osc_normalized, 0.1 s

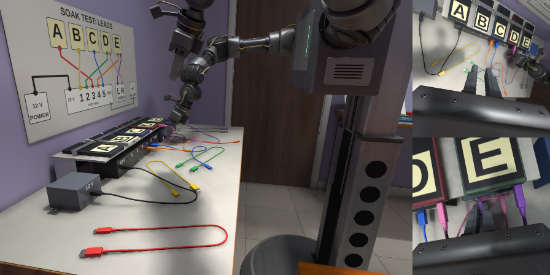R 639 -87 39, 50 0 -86, -1 -100 0, 8. L 505 235 304, 39 -28 -88, 0 -95 31, 16. Base. Camera 314 873 321, 15 -95 -29, -99 -16 2

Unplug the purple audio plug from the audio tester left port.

[-0.018, 0.003, 0.000, 0.000, 0.000, 0.000, 1.00, 0.000, 0.000, 0.000, 0.000, 0.000, 0.000, 0.71, 0.000, 0.000, 0.000]
